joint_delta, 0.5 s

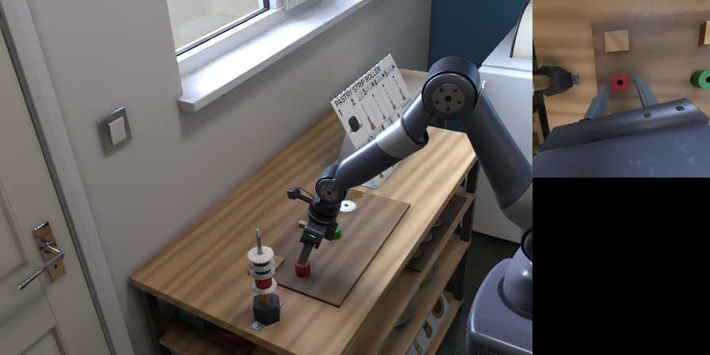R joints -13 41 91 1 28 -3, 571 117 75, 33 8 -94, 25 -97 0, 51. Torso joints 482. Base. Camera -25 1044 984, 51 -68 -53, -83 -55 -9

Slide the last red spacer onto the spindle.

R497518496497486505500 B500500500
